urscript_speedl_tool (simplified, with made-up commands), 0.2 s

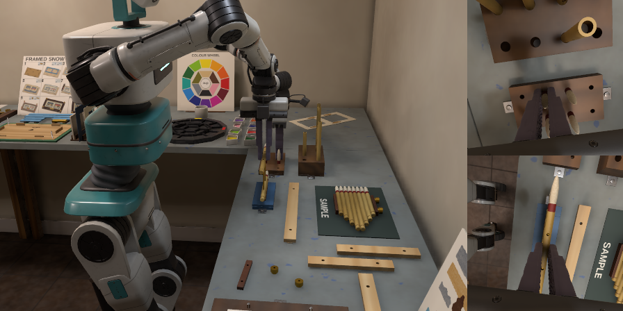R 74 491 1234, 0 100 0, 99 0 -13, 11. L 142 595 1491, 0 100 0, -13 0 -99, 10. Base. Camera 628, -1 37 93, 100 3 0

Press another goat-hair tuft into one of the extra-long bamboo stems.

right: speedl(in_tool([0.001, 0.004, 0.026, 0.00, 0.00, 0.00]), a=5)
right: rq_move(255)
left: speedl(in_tool([0.000, 0.000, 0.000, 0.00, 0.00, 0.00]), a=5)
left: rq_move(255)
set_base([0.000, 0.000, 0.00])
